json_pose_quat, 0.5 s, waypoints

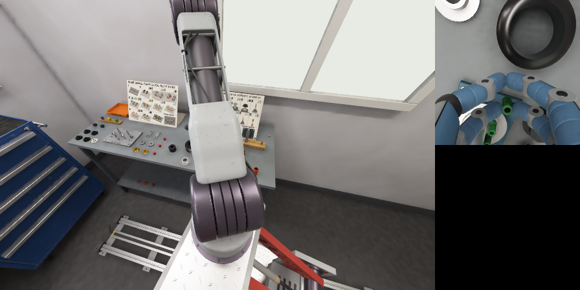R 496 -419 886, 1 -1 -100, 52 -85 1, 0, tips 18 -8 146, 18 5 146, -18 12 146, -18 -14 146. Base. Camera 160 117 1518, 28 -63 -72, -91 -41 0
{"arm": {"position": [0.496, -0.419, 0.886], "rotation": [0.004, 0.962, 0.271, 0.003], "gripper": 0.000, "thumb": [0.018, -0.008, 0.146], "index": [0.018, 0.005, 0.146], "middle": [-0.018, 0.012, 0.146], "ring": [-0.018, -0.014, 0.146]}, "base": [0.000, 0.000, 0.000]}

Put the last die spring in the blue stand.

{"arm": {"position": [0.424, -0.404, 0.878], "rotation": [0.002, 0.962, 0.271, 0.000], "thumb": [0.018, -0.005, 0.145], "index": [0.018, 0.001, 0.144], "middle": [-0.018, 0.007, 0.145], "ring": [-0.018, -0.009, 0.145]}}
